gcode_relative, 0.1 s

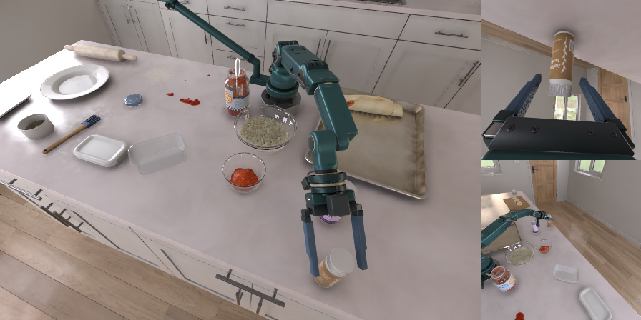R 548 252 96, 71 39 -59, -48 88 -1, 80. Camera 728 135 558, -59 -25 -77, -37 93 -2

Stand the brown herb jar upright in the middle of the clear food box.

G4 P0
